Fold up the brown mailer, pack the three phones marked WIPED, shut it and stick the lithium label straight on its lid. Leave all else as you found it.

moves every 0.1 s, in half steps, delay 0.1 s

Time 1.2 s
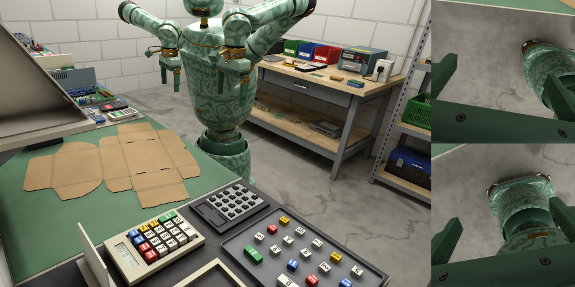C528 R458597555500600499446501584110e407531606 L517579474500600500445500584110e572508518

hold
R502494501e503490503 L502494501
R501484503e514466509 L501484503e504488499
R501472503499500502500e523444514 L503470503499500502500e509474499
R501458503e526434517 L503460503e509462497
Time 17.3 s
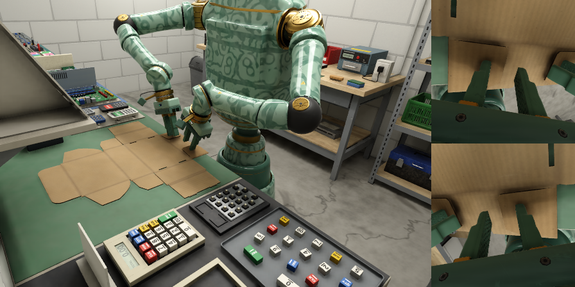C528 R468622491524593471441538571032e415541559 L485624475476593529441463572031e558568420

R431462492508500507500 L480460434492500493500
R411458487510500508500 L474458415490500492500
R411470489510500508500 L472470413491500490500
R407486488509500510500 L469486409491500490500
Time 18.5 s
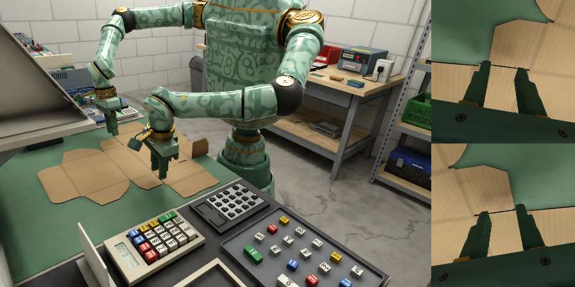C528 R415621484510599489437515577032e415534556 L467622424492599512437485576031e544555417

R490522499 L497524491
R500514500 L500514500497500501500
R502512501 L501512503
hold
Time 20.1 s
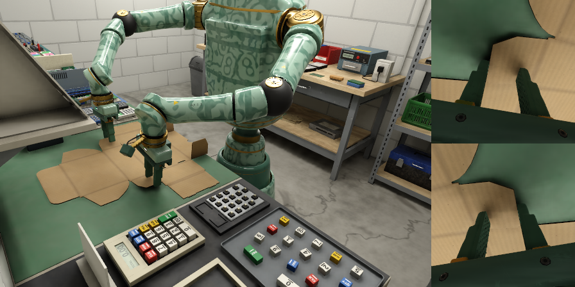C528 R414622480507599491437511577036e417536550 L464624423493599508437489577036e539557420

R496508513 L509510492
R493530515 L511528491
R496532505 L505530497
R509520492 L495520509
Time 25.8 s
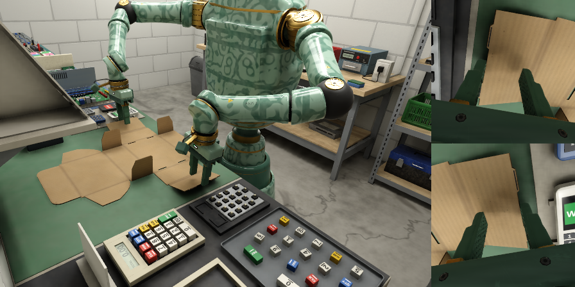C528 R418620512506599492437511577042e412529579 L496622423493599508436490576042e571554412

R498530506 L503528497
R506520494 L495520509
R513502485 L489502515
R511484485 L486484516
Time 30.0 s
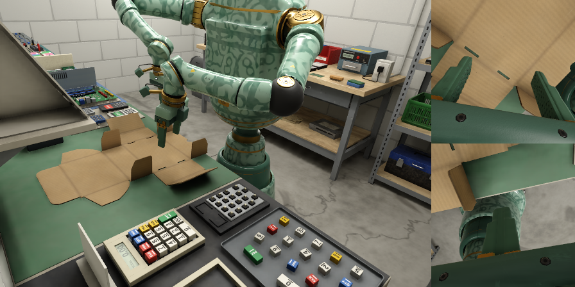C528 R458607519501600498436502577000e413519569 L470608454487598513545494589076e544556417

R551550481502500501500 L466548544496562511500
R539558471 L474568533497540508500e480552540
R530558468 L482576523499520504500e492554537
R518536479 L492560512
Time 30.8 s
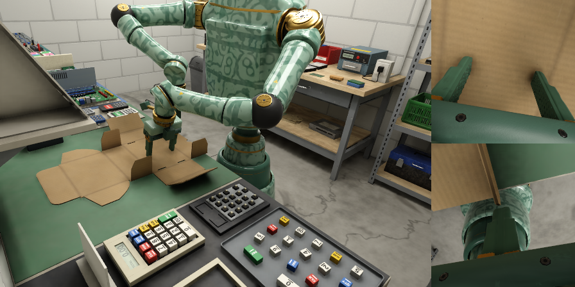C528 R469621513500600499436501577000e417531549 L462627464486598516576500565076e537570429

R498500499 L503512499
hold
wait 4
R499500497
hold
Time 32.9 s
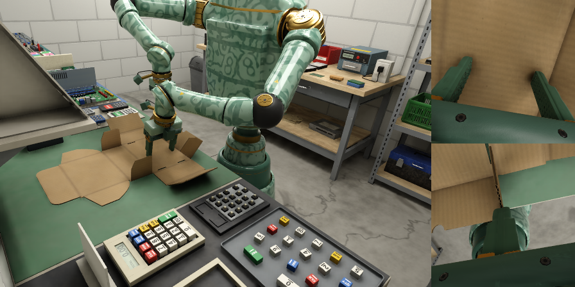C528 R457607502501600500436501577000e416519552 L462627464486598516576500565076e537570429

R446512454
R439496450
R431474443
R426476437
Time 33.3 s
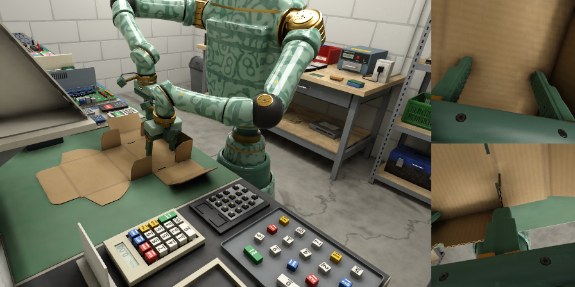C528 R445607493501600500436500577000e416521551 L462627464486598516576500565076e537570429

R421494433
R420504431
R420506431499500502500
R419506433
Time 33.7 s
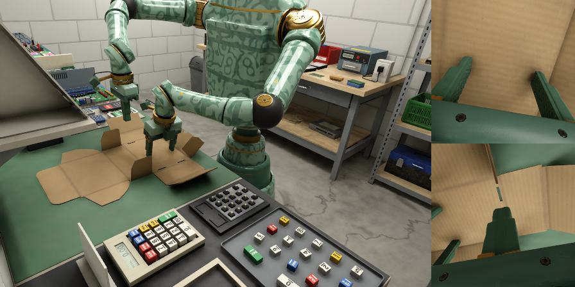C528 R431604481501600500436501577000e418523546 L462627464486598516576500565076e537570429

R421510433
R428528438
R439548448
R465574471
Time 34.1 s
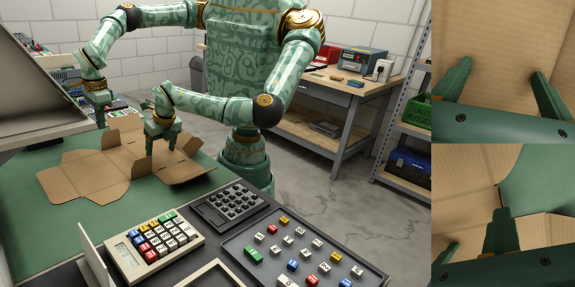C528 R414606467501600500436501577000e425531533 L462627464486598516576500565076e537570429

R492588493499498504500
R507564504
R512522508
R513486511496500505500
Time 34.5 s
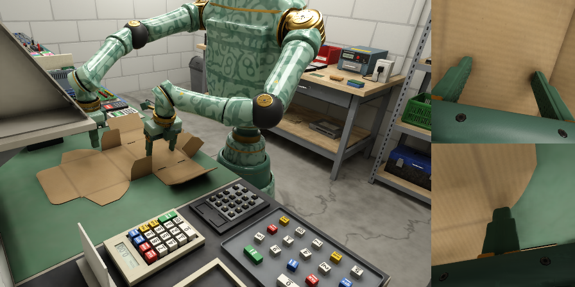C528 R409621463500600500435500576000e432543527 L462627464486598516576500565076e537570429

R516468514493500508500e461450540
R521460520490500509500
R530460525490500509500
R540466532490500509500
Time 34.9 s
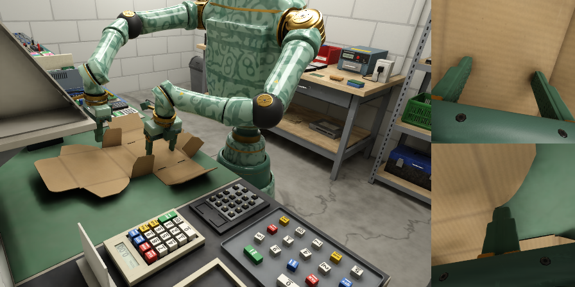C528 R412615465494600495436500577000e424534535 L462627464486598516576500565076e537570429

R547474537492500510500
R549486542492500510500
R551496543492500510500
R549508542493500508500
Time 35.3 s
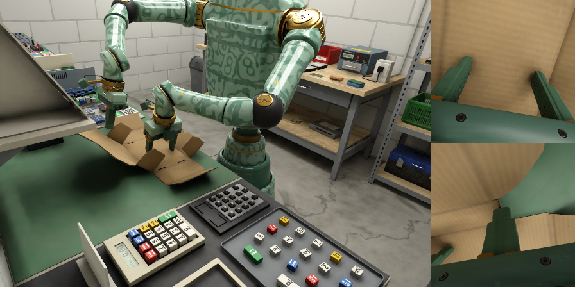C528 R419608471484598487436500577000e419524544 L462627464486598516576500565076e537570429

R546516539493500508500
R533522528496500505500
R516522514499500502500 L503516497
R504518506 L510488489494498498500
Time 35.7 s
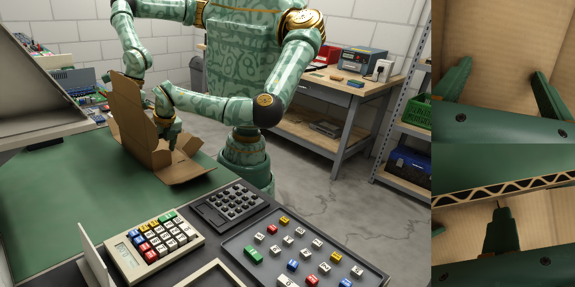C528 R429607479477595480436500577000e417521549 L462627464486598516576500565076e537570429

L520452477490498499500
L524422472485498499500
L530418472480500497512
L547430474479500495500
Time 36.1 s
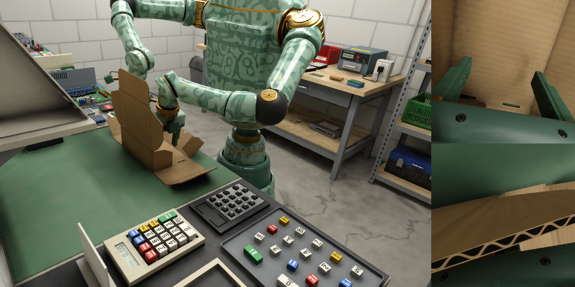C528 R430608480476595480436500577000e417521549 L465620461487598511576503565076e538564424

L565444477479498495500
L578458486482498496500
L582474496486498497500
L570510513
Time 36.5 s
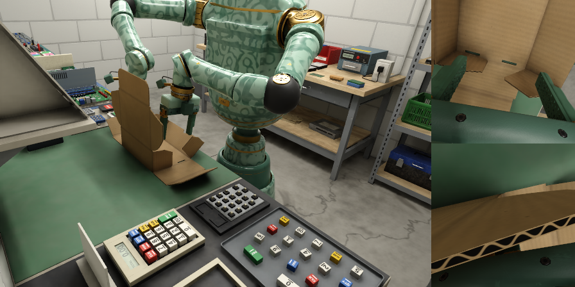C528 R430608480476595480436500577000e417521549 L478605456488599494575513564088e543554417

L551540524
L530534518
hold
hold
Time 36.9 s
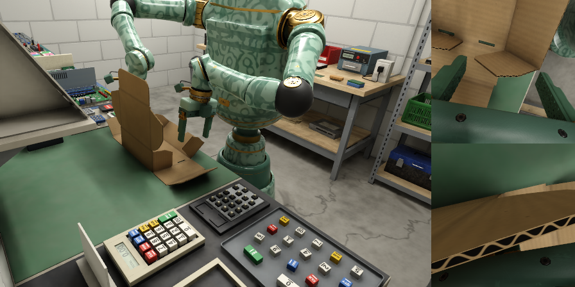C528 R430608480476595480436500577000e417521549 L490610459489599491575514564088e549556416

hold
hold
L498502499
L499504497
hold
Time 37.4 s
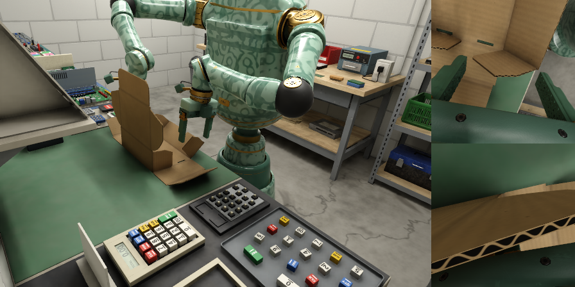C528 R430608480476595480436500577000e417521549 L490610459489599491575514564088e549556416

hold
hold
L486502491
L473504480
L467496474
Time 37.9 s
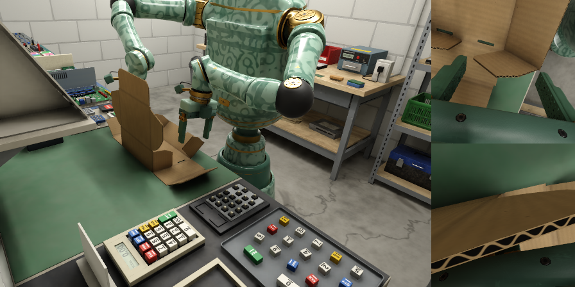C528 R430608480476595480436500577000e417521549 L490610459489599491575514564088e549556416

L463486471
L460490468
L459498465e487504506
L459506465e489512509
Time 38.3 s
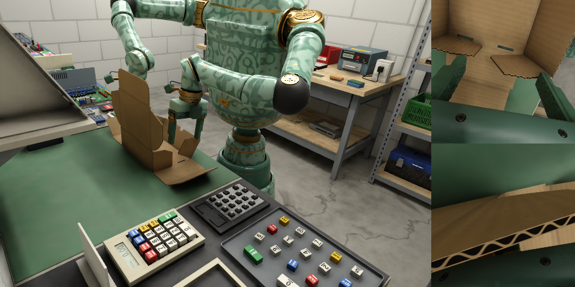C528 R430608480476595480436500577000e417521549 L482608453490599492575513564088e546554416

L463514466500500500500
L475520479508500490500
L489522490515500482500
L495522496511500487500
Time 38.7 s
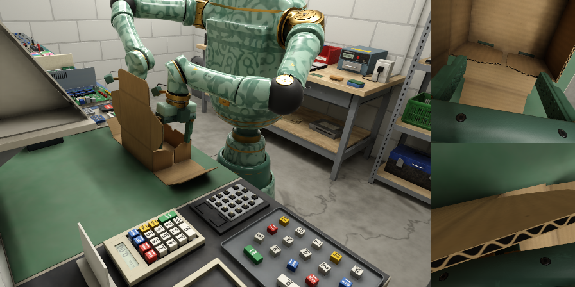C528 R430608480476595480436500577000e417521549 L475609447492599494576510565088e543555418

R499510504 L499518497503500497497
R501492528504500495500
R501476559506500489500
R487478576505500485500 L500516500
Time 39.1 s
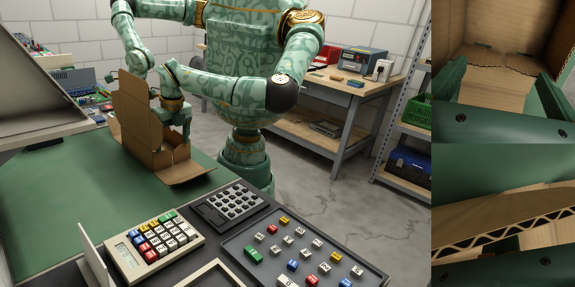C528 R430608481477595480436501577000e417520551 L474610447500600501576500565087e541555418

R470494583508498482500
R457504583509498480500
R454506581508500482500e492504586
R450504578508500482500e498502582
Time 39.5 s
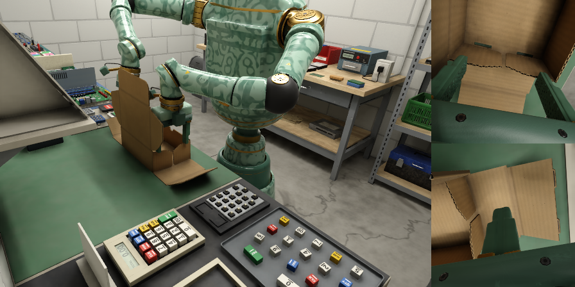C528 R426605497488598484435504576000e413519570 L474610447500600500576500565087e541555418

R448508573508500482500
R459534558508500484500
R474564540507500485500
R489582515505498491500
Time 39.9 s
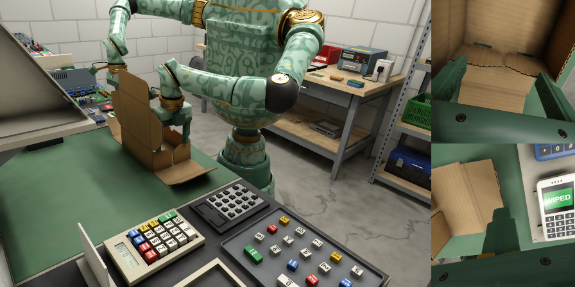C528 R416607514501599489436509576000e413521585 L474610447500600500576500565087e541555418

R501582498e498556480
R504554495e500544487
hold
hold
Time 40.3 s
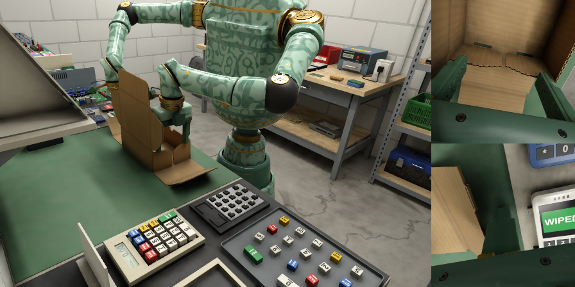C528 R414624517507599492436511576000e412531583 L474610447500600500576500565087e541555418

hold
L498500499
hold
hold
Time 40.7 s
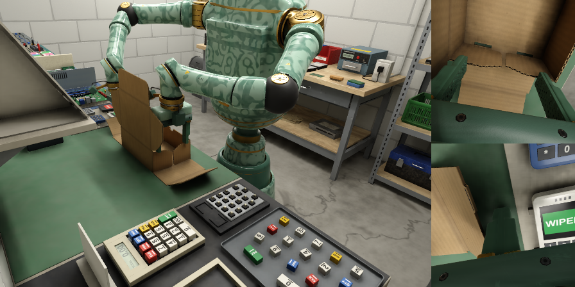C528 R414624517507599492436511576000e412532583 L474610446500600500576500565086e541554418

hold
hold
L500500500
hold
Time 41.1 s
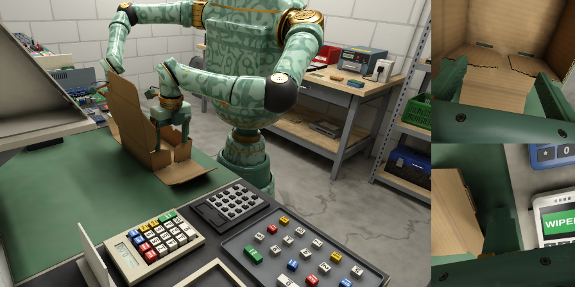C528 R414624517507599492436511576000e412531583 L474610446500600500576500565085e541554418

R500500500
hold
hold
L500500500
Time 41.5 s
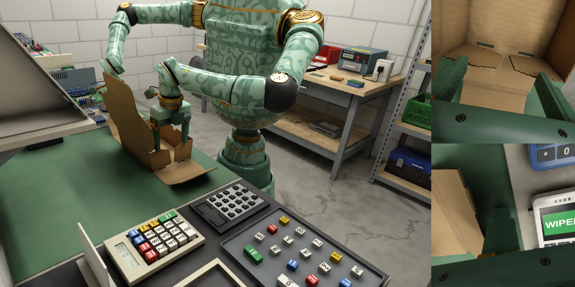C528 R414624517507599492436511576000e412532583 L474609446500600500576500565085e540554418

hold
hold
hold
R503500497 L503504503500500500506
R517500476494500494500 L505514504
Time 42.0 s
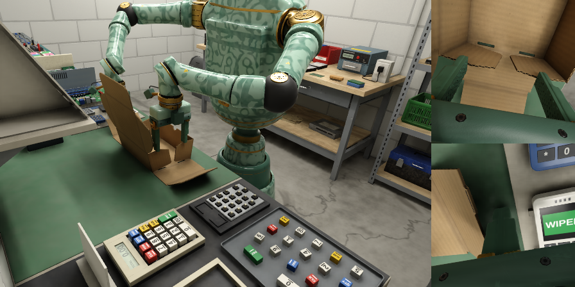C528 R414624517507599492436511576000e412532583 L474609446500600500576500565085e540554418

R530500455487500489500 L507524504
R537500447485500489500 L509526505
R537498451487500489500 L507526504
R530476461483502494500
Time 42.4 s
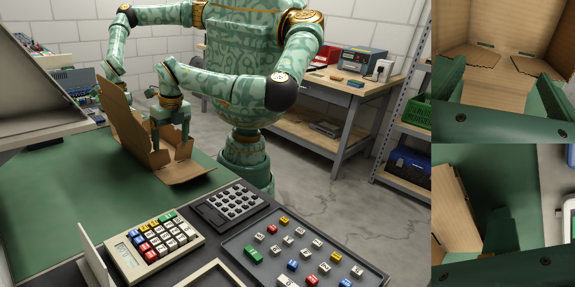C528 R418624511512598486437518575000e412534580 L474609446499600500576500565090e541554418

R518452472477504499500
R513442475472506501500 L507526504
R514444471468506500540
R515456467467508497540
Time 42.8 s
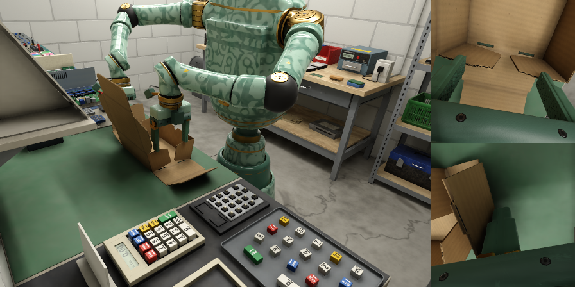C528 R424616503514594469439533572000e412533584 L474609446500600501576500565090e540554418

R516472465467510497540 L508526503498500499500
R522488459470510496518
R526492454472510497500
R530496453478510503500
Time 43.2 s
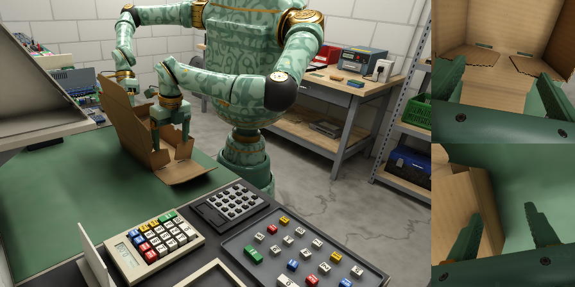C528 R428609496513584447444550566054e413535591 L474609446500600501576499565090e540554418

R530498453485512512500
R529498457494514525500e499532458
R524498461499514534484
R514500471504512531500
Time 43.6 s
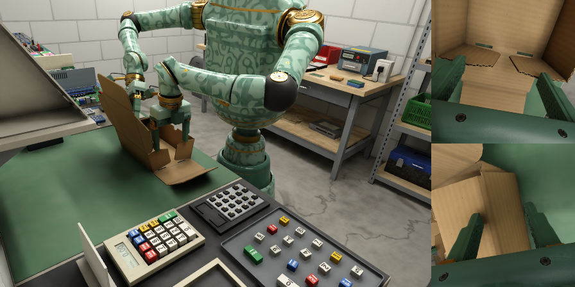C528 R434608486500578437445553565053e414541586 L474609446500600501576499565090e540554418

R503502484506508525500
R499504491508504522500
R499506496509504522484
R497508497514504528500
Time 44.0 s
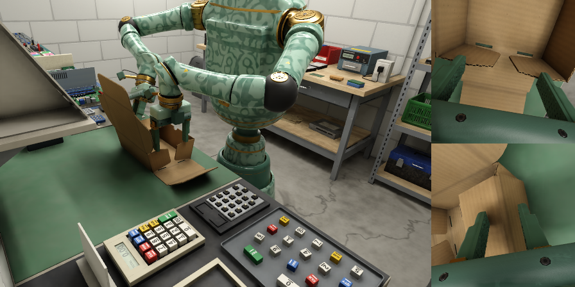C528 R436607482481577439440540570038e414545577 L474609446500600501576499565090e540554418

R496512499519504532500
R496514501516502522500 L506526502
hold
R493516502
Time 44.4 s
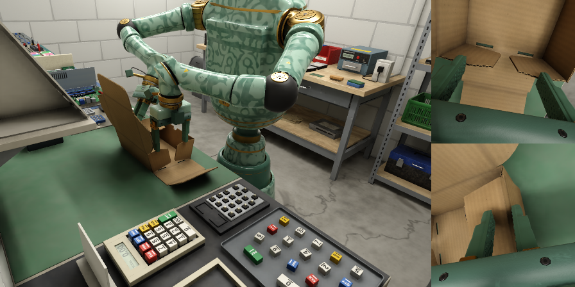C528 R437606482465577446437523574023e415546568 L474609446500600501576500565089e540554418

hold
R494518500506502502503 L505526504498500499497
R495528496515502511500
R499540491525500519500 L505526504500500500494
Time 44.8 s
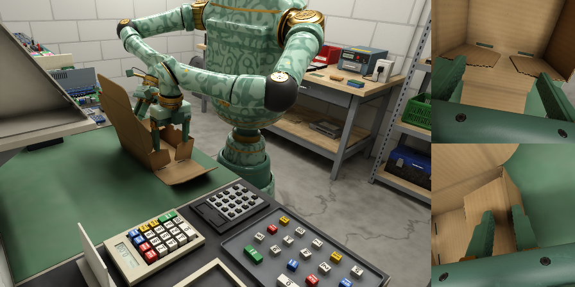C528 R436606482465577446437522574026e415546568 L474609446500600500576500565089e540554418

R496552494530500523500e520512429
R489566501535502522500e523516432 L503526499500500500496
R496504494499500496500 L496504494
L492504491501500498500
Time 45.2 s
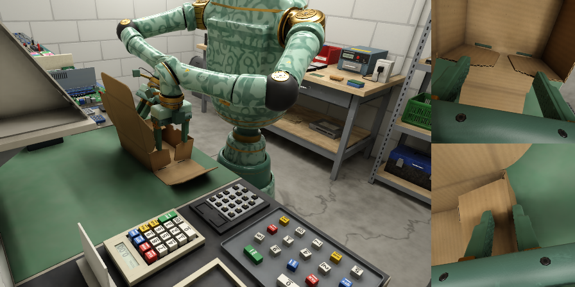C528 R437606481451576457435502576025e417546556 L474609447500600500576500565078e540554419

hold
L504508501
hold
hold
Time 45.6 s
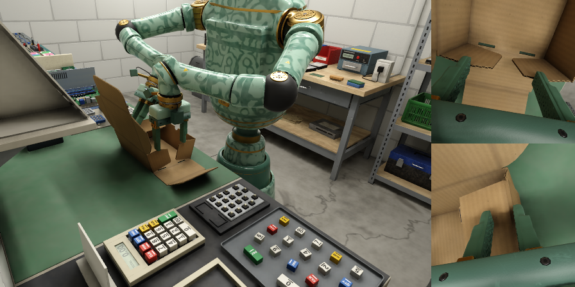C528 R437605480457576452435511575027e416546560 L474609445500600500576500565079e540553418

R496510507504500495510 L501510503
R496510511501500490500 L501514503
R498514512498500487500 L501516503
R500514506496500488500 L502518501501500498492
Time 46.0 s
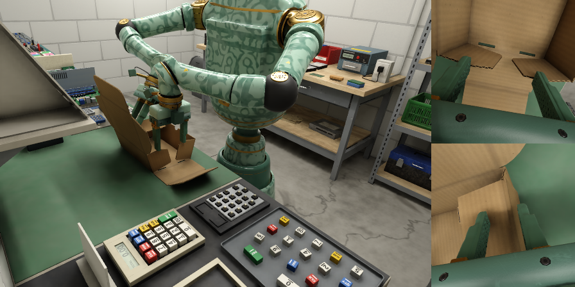C528 R437606480459577452435512575036e416545562 L473609446499600500576500565078e540553418

R498514506496500492500 L502520501500500500500
R499510504501500496497 L502520501500500500491
R499508502503500499500 L502522501
R498508499502500501493 L502520501500500500493
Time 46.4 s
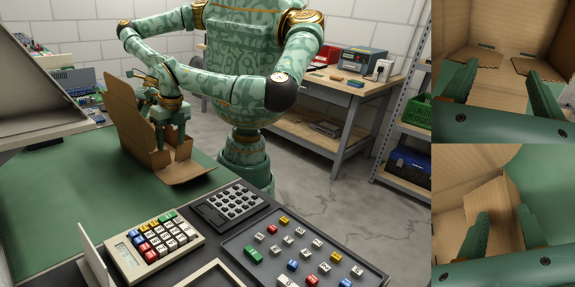C528 R437607481464578449437520575035e415547566 L473610446499600499576501565060e541554418

R497510501 L502522501
R501512498502500501493 L502520501500500500492
R501514498
R503516497 L504518501
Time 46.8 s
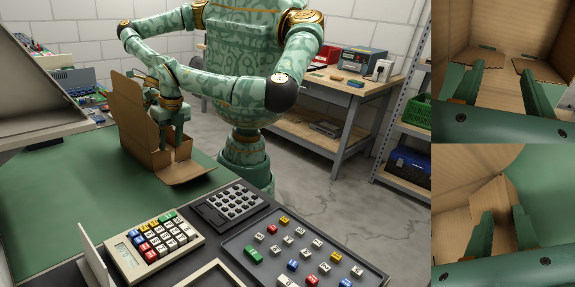C528 R436607482463578449437520575026e415547566 L473610446498600498576503565046e541555418

hold
R503512497503498497496
hold
R503512497
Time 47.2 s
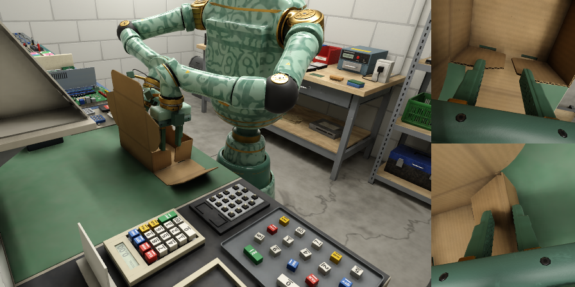C528 R436608482463578449437519575025e415547566 L473610446497600498576504565045e541555418

R503512497501498498510
R503510497 L504520499499500502500
R501508498 L503522499496500505497
L503524499492500506500
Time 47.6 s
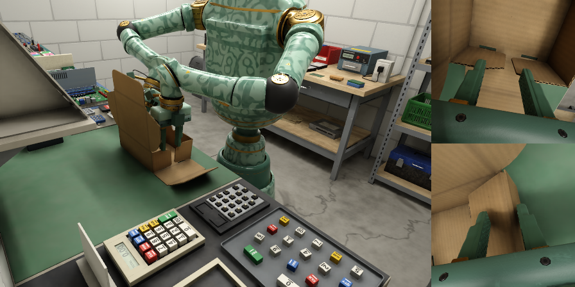C528 R437609481464578449436520575035e415548566 L473611446496600498576505565043e541555418

L503524499491500508500
R498504499503500499491
hold
hold
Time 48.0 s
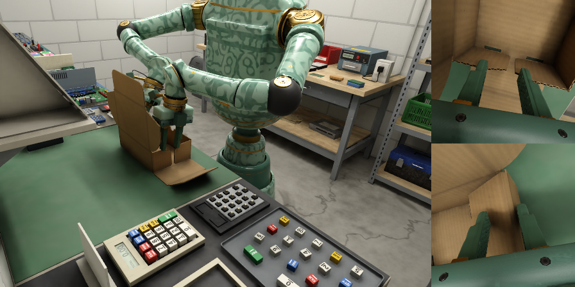C528 R437609481464578449436520575031e415547566 L473611445490599492575513565039e543556418

R501502498500500500500 L504522501501500498497
R501502498500500500497
hold
R501502498 L504520501503500497503
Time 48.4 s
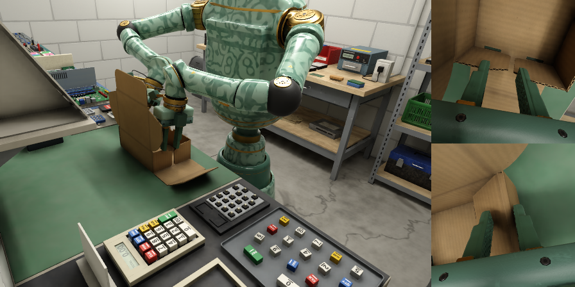C528 R436609482464578449437519575027e415547566 L473611445490599491575513565034e543556418

hold
hold
hold
hold
R504514499509500510500
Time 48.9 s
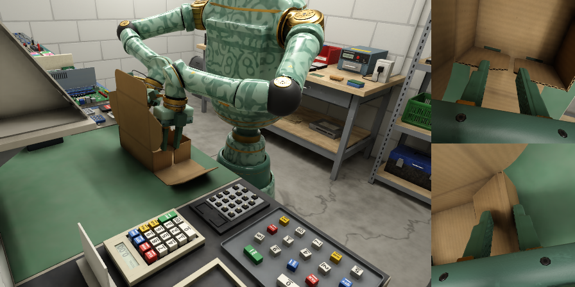C528 R436609482464578449437519575027e415547566 L473611445490599492575513565035e543556418

R507526498517498518500
R506536500525498521500
R499540504528498522500e517510442
R493534508527500522500e517508451
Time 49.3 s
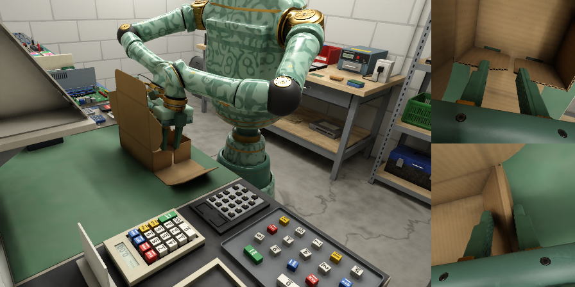C528 R437613482453579460435501576026e417549559 L473611445490599492575513565035e543556418

R487526513523500518500e513506467
R487520515521500513500e510504478
R488512511514500509500e505502485
R492506506507500504500
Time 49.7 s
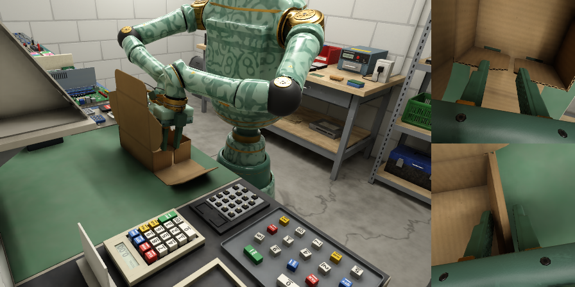C528 R435618484444578472436481574026e420551551 L473611445490599492575513565035e543556418

hold
R498500499500500500500 L498500499500500500500
hold
hold
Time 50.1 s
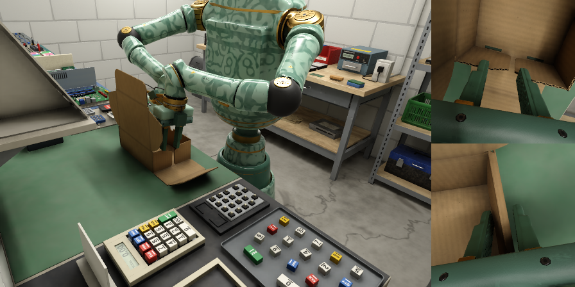C528 R435618484444578473436480574025e420551550 L472611445490599492575513565037e543556418

hold
hold
R496502505502500501500 L505514504501500498500
R493504508503502503500 L507520504501500496500
R493512508 L507522504
